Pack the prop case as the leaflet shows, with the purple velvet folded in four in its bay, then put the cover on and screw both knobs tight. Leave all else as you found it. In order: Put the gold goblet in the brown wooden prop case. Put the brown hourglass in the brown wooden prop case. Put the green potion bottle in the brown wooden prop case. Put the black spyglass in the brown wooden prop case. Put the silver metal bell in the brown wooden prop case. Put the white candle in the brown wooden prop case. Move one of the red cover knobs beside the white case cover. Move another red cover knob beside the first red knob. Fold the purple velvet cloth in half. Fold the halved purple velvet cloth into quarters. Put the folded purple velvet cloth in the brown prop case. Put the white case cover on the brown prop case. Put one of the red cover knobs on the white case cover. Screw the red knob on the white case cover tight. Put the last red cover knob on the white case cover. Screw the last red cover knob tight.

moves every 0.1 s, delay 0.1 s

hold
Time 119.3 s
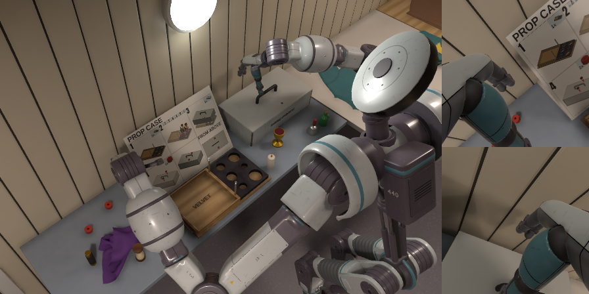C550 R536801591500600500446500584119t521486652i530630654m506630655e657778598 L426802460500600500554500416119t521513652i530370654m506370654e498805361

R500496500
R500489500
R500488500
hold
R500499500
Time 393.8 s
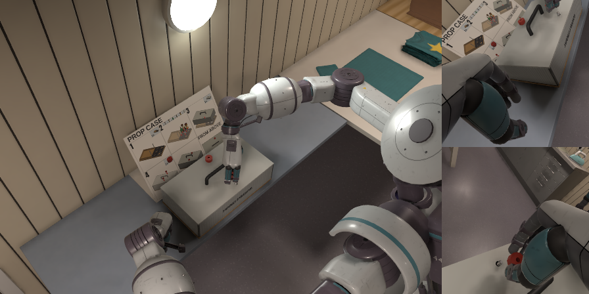C550 R516815479500600498489498401020t521537653i530576654m506578654e619765542 L460815411500600500498500400034t521469654i530415655m506414655e509746286

hold
R500501500
R501502500
R503503499
R504504499
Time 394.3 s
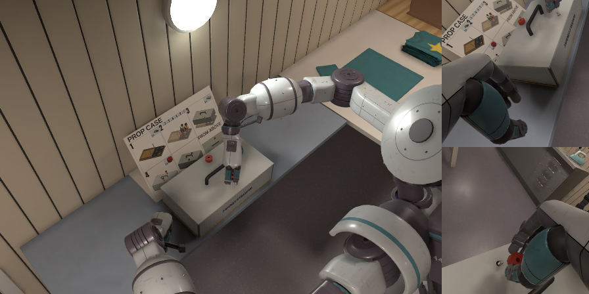C550 R516816479500600498489498401020t521537653i530576654m506578654e619765542 L460815411500600500498500400034t521469654i530415655m506414655e509746286

R504504499
R503503499
R503503499
R504504499
R504504498
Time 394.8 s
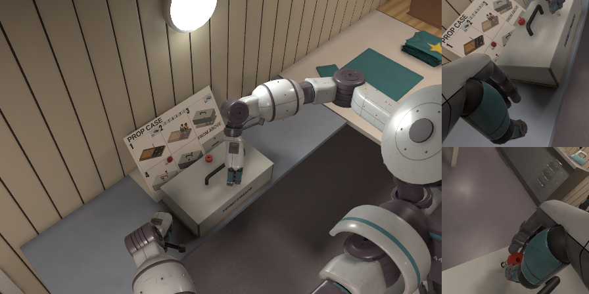C550 R518818478500600498489498401020t521537653i530576654m506578654e621766543 L460815411500600500498500400034t521469654i530415655m506414655e509746286

R503504499
R503504499
R502504499
R500504500
R500504500
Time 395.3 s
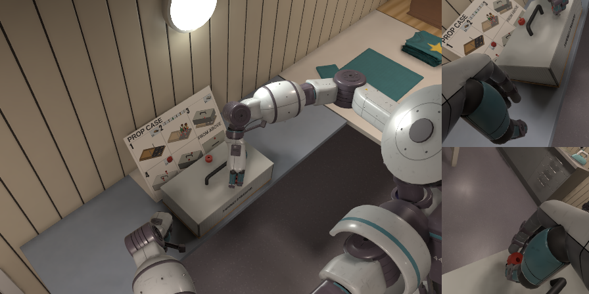C550 R520820478500600498489498401020t521537653i530576654m506578654e622768543 L460815411500600500498500400034t521469654i530415655m506414655e509746286

R500504500
R500504500
R500500500m501496498
Rt501511497
hold
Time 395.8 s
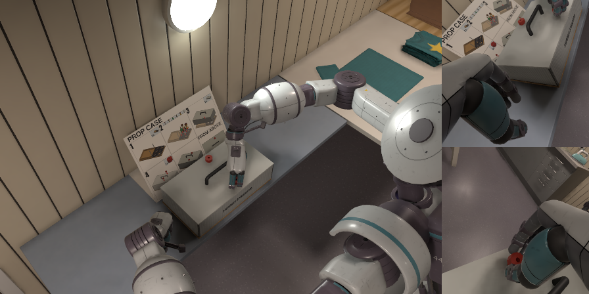C550 R520821478500600498489498401020t521536653i530575654m506578654e622769543 L460815411500600500498500400034t521469654i530415655m506414655e509746286

hold
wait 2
Rt501509498i500495499m500496499
R500498500500499501500
hold
R500499499
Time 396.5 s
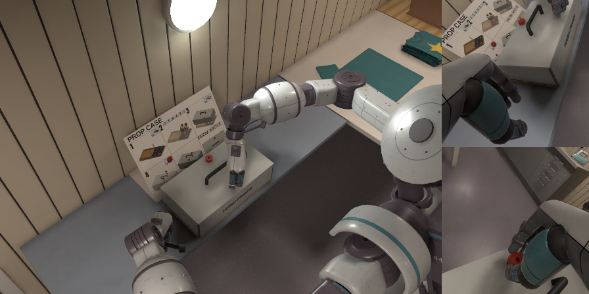C550 R520820478500600498489498401020t521537653i530576655m506578654e622768543 L460815411500600500498500400034t521469654i530415655m506414655e509746286

hold
R500501500
R500503500
R500504500
R500500500t501510498i499494498m500495498
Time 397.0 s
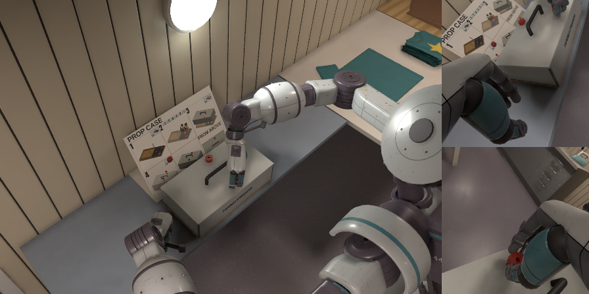C550 R520821478499600498490498401020t521537653i530576655m506578654e622769543 L460815411500600500498500400034t521469654i530415655m506414655e509746286

Rt501511497
hold
hold
hold
hold
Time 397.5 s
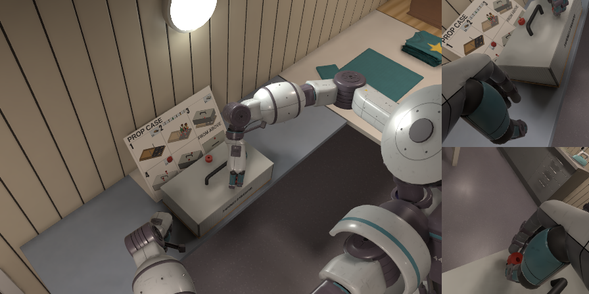C550 R520821478499600498490498401020t521537653i530576654m506578654e622769543 L460815411500600500498500400034t521469654i530415655m506414655e509746286

Rt501509498m500496498
hold
R500501500
R500502500i500495498
hold
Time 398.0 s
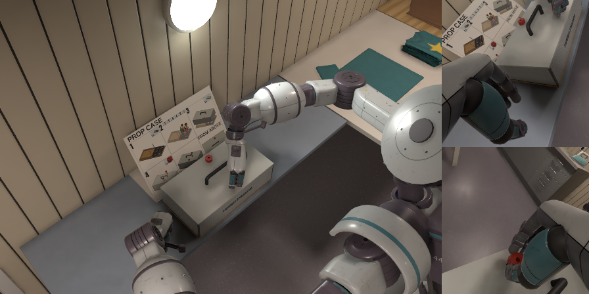C550 R520821478499600498490498401020t522537653i530576654m506578654e622769543 L460815411500600500498500400034t521469654i530415655m506414655e509746286

Rt501510498i500494498
R500501500t501512497i500493498m500496499
R500500500t501513497i500492498m500495499
R500499501
Rt500511497i500494498m501496498
